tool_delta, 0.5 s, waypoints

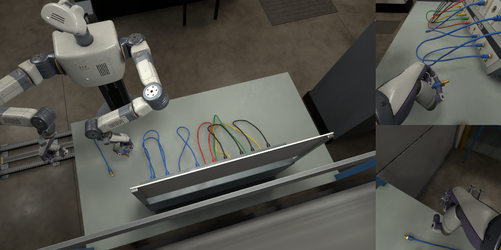R -530 1155 322, 48 84 -27, -84 35 -41, 14, tips 17 26 106, 17 68 108, 6 43 74, -10 40 66, -22 39 60. L -276 1292 389, 14 82 -55, -82 -22 -53, 3, tips 18 -34 106, 19 -57 109, 6 -45 63, -10 -42 56, -22 -42 51. Base. Camera 1350, 2 92 39, 100 -2 0

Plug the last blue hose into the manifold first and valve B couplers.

R495436603478501493501t500500500i500501499m500500501r500500500l500500500 L498434442472514479497t502482488i505523483m500500500r500499499l500500500
